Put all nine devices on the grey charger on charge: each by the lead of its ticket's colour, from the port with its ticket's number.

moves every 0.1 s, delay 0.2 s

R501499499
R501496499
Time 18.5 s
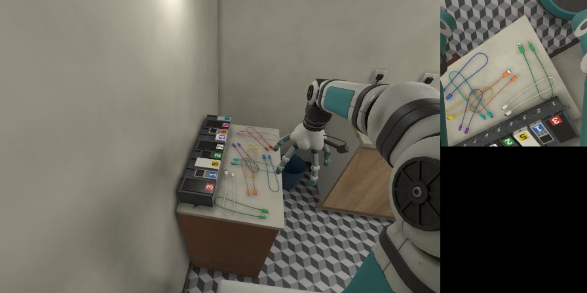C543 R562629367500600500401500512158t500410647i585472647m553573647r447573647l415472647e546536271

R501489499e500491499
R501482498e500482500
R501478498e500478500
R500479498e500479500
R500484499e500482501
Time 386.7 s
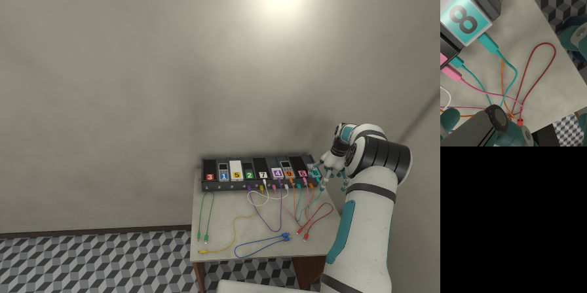C543 R620691397497599486500486401112t500527600i573477646m548567646r452567646l432477648e579584324

Rr500500501l496499500
Rt500498515i484505499m489485499r511485500l516505499
Rt500482540i456514481m472461481r528462482l544514481
Rt500473544i450516465m469457464r531457464l551516464
hold
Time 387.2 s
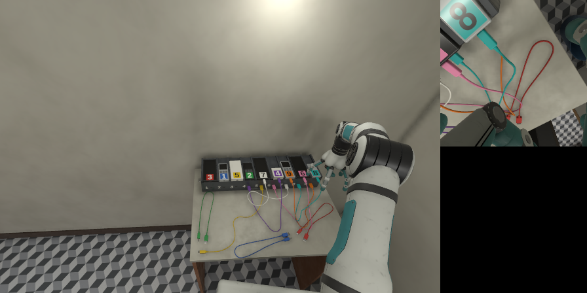C543 R620690397497599486500486401110t500528602i576475647m547566647r453566647l423475647e579583324

hold
Rt500495503
Ri499501495m499499496r501499496l501501496
Rr501499497
hold
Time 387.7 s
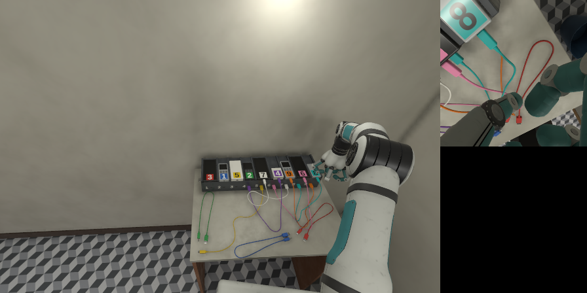C543 R620690397497599486500486401022t500501646i527491612m517523611r483523611l474491611e579583324

Rt500506494i492502503m500499499l508503503
Rt500520480i492502503l508503503
Rt500520479i502499507l498499507
Rt500517478i507498508l493497508
Rt500510480i508497509l491497509
Rt500507480i505498507l494498507
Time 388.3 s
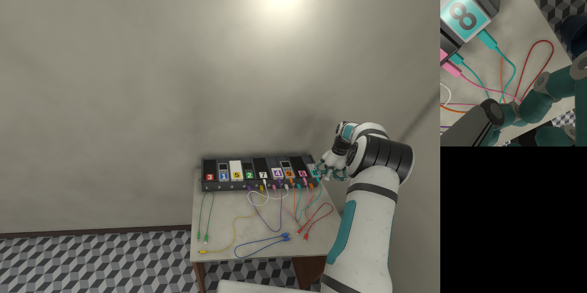C543 R620690397497599486500486401031t500517631i521493613m516522609r484522609l480494613e579583324

Rt500504481i504499507l496499507
Ri504499506l496499506
Ri504499506l496499506
Ri504499506l496499506
Ri504499506l496499506
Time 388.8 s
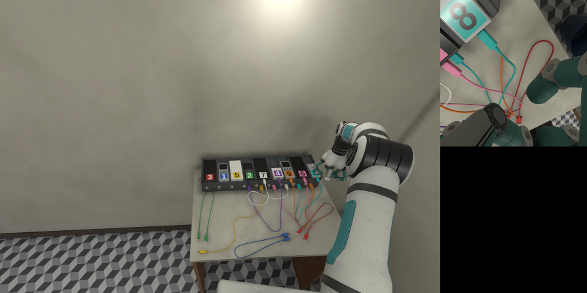C543 R620690397497599486500486401038t500528602i530490625m516522609r484522608l469490625e579583324

Ri504499506l496499506
Ri505498505l495498505
R499499498500499500500i505498505l495498505
R496499492500493501500i505498505l495498505
R492501484500485503500i505498505l495498505
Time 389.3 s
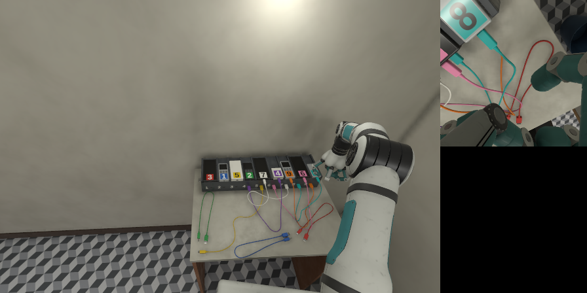C543 R620690396497599486501486401038t500528600i537488634m516522609r484522608l462488635e579583324

R488508474500473506500i506498504l494498504
R484516468499463509500i506498504l494498504
R484518467500460509500i506498504l494498504
R485517470502459509500i506498504l494498504
R486516472503459509500i506498503l494498503
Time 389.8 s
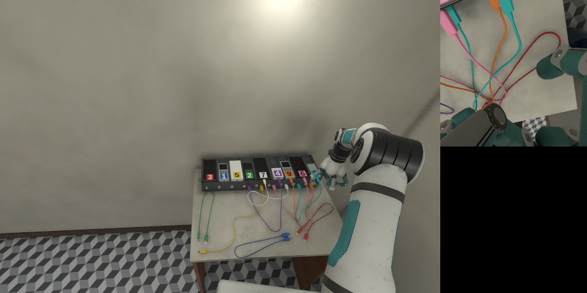C543 R613696385494598483547488412038t500528600i546485641m516522609r484522608l454485641e578576320

R487516473503459509500i506498503l493498503
R488515473503458509500i506498502
R488514474504458509500i504499502
R487515474505459508500
R487516473504459508500
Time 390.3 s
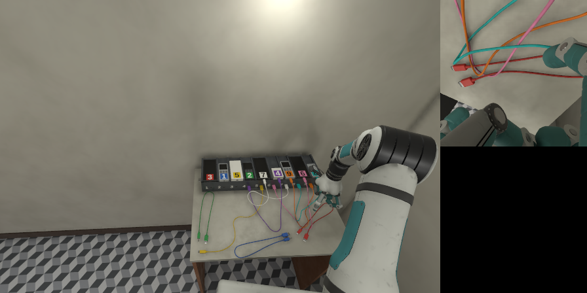C543 R606705370491598483596504472038t500528600i555482646m516522609r484522608l445482646e577571316

R486516472504459508500
R486517471504459509500
R485519468504458509500
R484522468503460509500
R487522475502470507500
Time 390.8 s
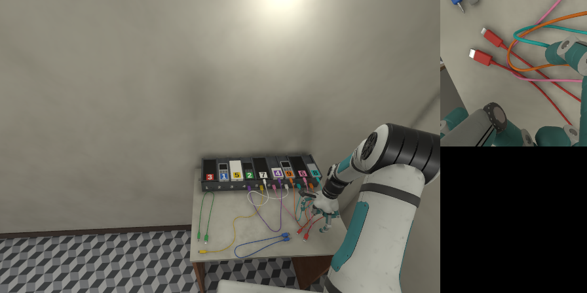C543 R598714355489598484586518548039t500528600i556482647m516522609r484522608l444482646e577569315

R493519485502480505500
R497510493501490502500
R499503497
hold
hold
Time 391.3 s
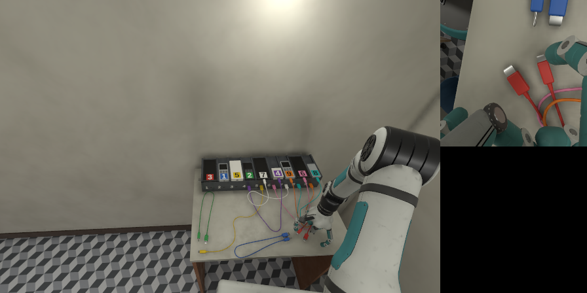C543 R593724346487597482557523579038t500528600i556482647m516522609r484522608l444482646e578572317

hold
hold
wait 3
Ri497501500l502501500
Ri499500501l501500501
Rt500500501l502500501
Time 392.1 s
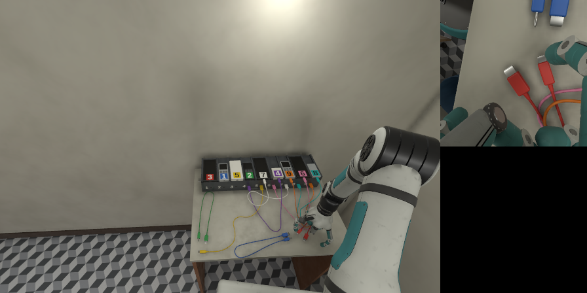C543 R593724346487597482557523579039t500528600i556482647m516522609r484522608l444482646e579572317

Ri497501500l503501500
Ri497501500l503501500
Rt500500499i497501500l503501500
Rt500500499i497501500l503501500
Ri497501500l503501500
Ri497501500l503501500
Rt500500501i497501500l503501500
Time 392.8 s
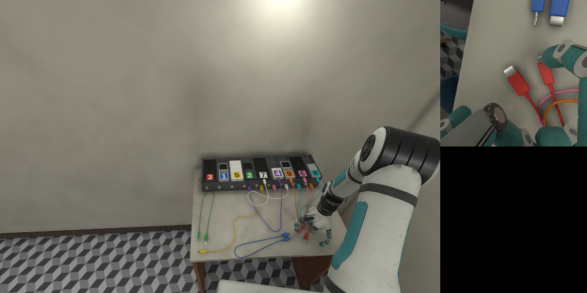C543 R593724346487597482557523579039t500528600i551483647m516522609r484522608l450483647e579572317

Ri497501500l503501500
Ri497501500l503501500
Rt500500499i493502499l507503499
R501502498502500500500t500500499i493502499l507503499
R501506498503500499500i493502499l507502499
R501508498502500498500i493502498l507502498
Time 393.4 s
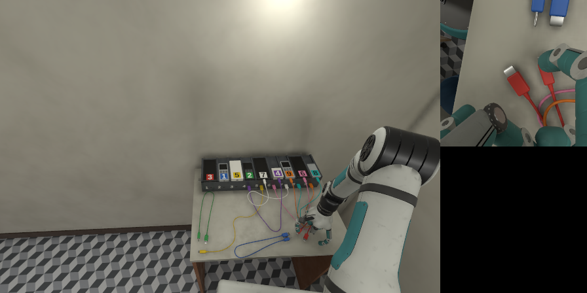C543 R593724346487597482557523579039t500528601i547485647m516522609r484522608l454485647e579572317

R501508499502500498500i493502498l507502498
R501508498502501499500t500500502i493503498l507502498
R501508498i493503498l507502498
R501506499501500499500t500500499i493502498l507502498
R500503500t500500499i493503498l507502498
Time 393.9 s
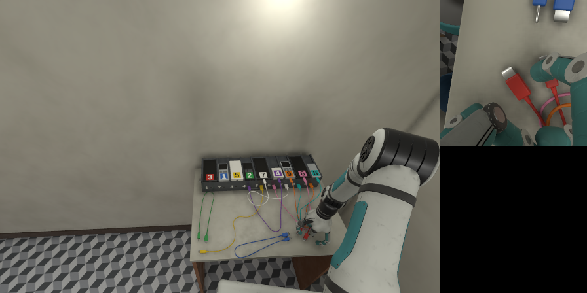C543 R594728345489598486558518579039t500528600i536488645m516522609r484522608l464488644e580574318

R499502499i493502497l507502497
R500503499i493502497l507502497
R501503499i493502497l506502497
R500503499i494503497l506503497
R500504499i494503497l506503497
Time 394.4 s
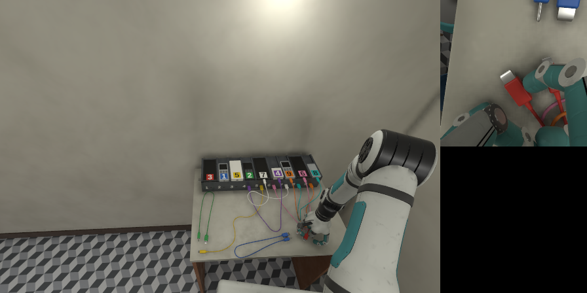C543 R594731345490599486558517580039t500528600i525491641m516522609r484522608l475491640e580576319

R500504499i494504497l506503497
Ri495504496l506503496
Ri495504496l506503496
Ri495503496l505503496
hold
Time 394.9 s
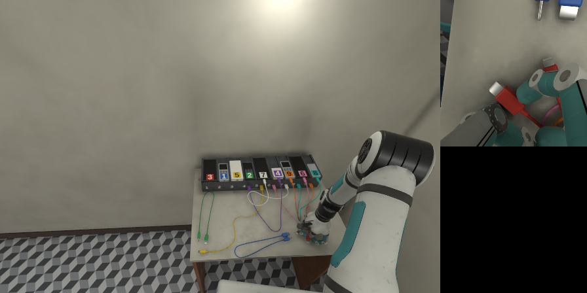C543 R594732345490599486558517580038t500528600i517495636m516522609r484522608l483495636e581576319

hold
R499497498
R497494496
R494491491
R492490487
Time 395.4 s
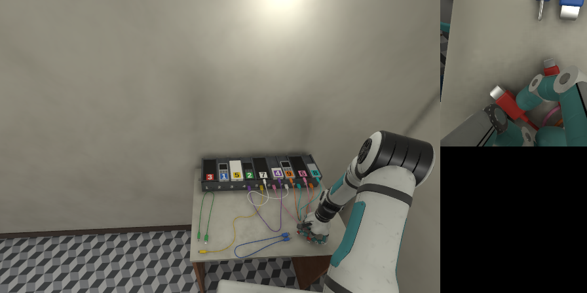C543 R594732345490599486558517580038t500528600i515498633m516522609r484522608l485497634e580576319

R489489484
R488489483
R492493489
hold
R500499499
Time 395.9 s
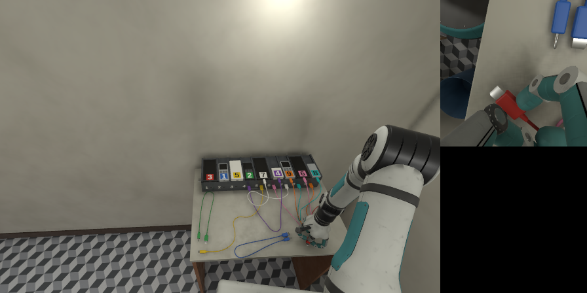C543 R589727339490599487558517580038t500528600i515498633m516522609r484522608l485497634e578570315

hold
hold
R498495497
R496491496
R495490496
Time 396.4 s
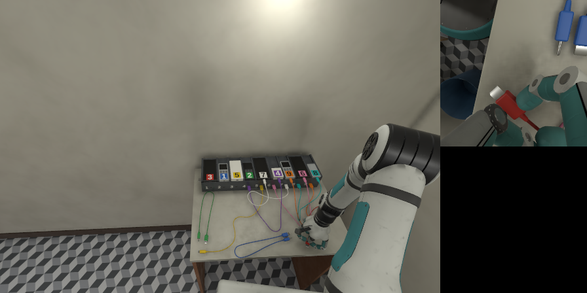C543 R589726338490599486558517580038t500528600i515498633m516522609r484522608l485497634e577569315

R496491497
hold
hold
hold
R500499499
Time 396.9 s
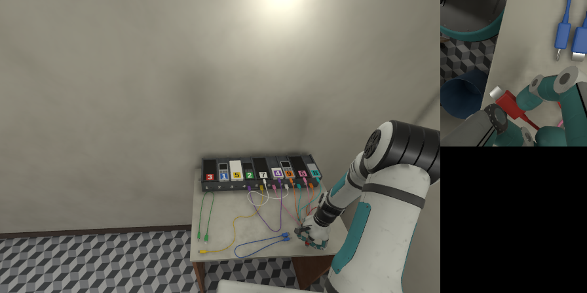C543 R587722336490599486558517580039t500528600i515498633m516522609r484522608l485497634e575565313

hold
Rm495493503r505493503
hold
Rm503505508r497504508
Rm507510509r493509509
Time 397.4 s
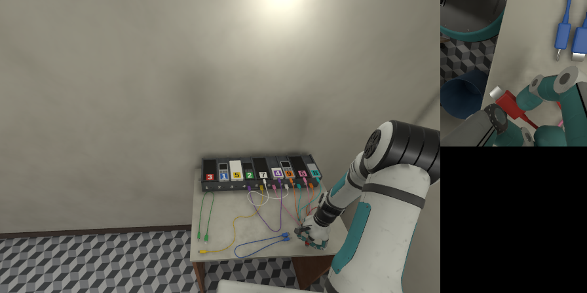C543 R587722336490599486558517580032t500528600i515498633m513518611r487518611l485497634e575565313

Rm507511509r492511510
Rm505507508r495507508
Rm503504506r497505507
Rm503503506r497504506
Rm503503506r497504506
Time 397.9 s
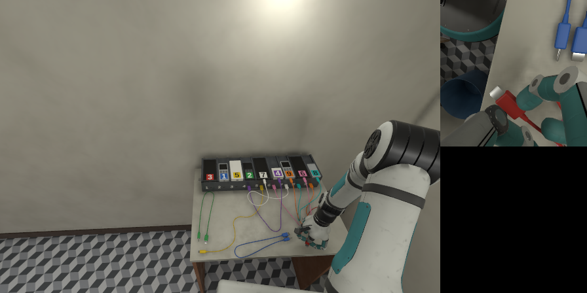C543 R587722336490599486558517580048t500528600i515498633m520528622r480528623l485497634e575565313

hold
hold
R500497499m501502503r499502503
R500495499m501502503r499502503
Rm501502503r498502503
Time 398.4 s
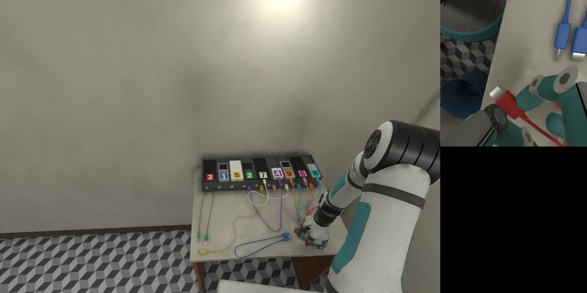C543 R587722336490599486558517580055t500528600i515498633m524532630r477532630l485497634e575565313

Rm501502503r498502503
Rt500500499m501502503r498502503
Rt500500498m502503503r498502502
Rm497497502r503497502
Rm497497502r503497502
Rt500500501m497497502
Rm498496502r502496502
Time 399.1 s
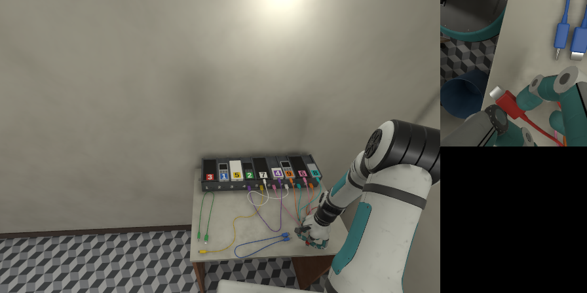C543 R587721336490599486558517580061t500528599i515498633m526536635r474536635l485497634e575565312

Rm498496502r502496502
Rt500500501m497495501r503496501
Rm496495500r504495500
Rm496494499r504495499
Rm496494499r504494499
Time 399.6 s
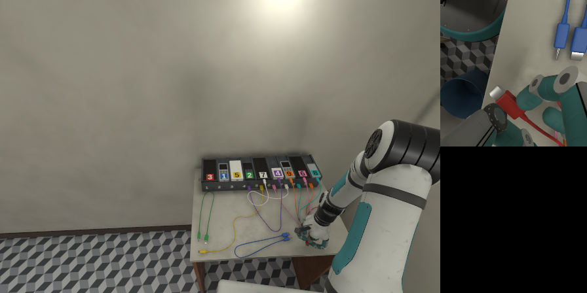C543 R587721336490599486558517580052t500528600i515498633m522530638r478530638l485497634e575565312

hold
hold
Rm497496501r503496501
Rr503496501
Rm495494497r504494498
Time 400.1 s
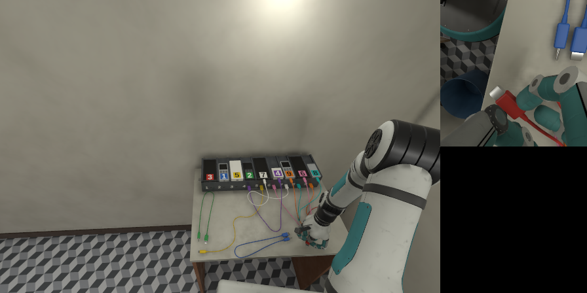C543 R587721336490599486558517580040t500528600i515498633m517523637r483523637l485497634e575565312

Rm495493496r505493496
Rm495493495r505493496
Rm496494497r504494497
Rt500500499m495494497r504495497
Rm495495496r504495497
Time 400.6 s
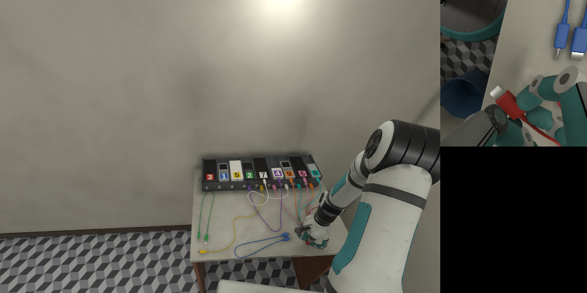C543 R587721336490599486558517580028t500528600i514498633m512515635r488516634l485497634e575565312

hold
hold
R490495501501503501500
R478490504502507501500t500500501
R463484506504515501500
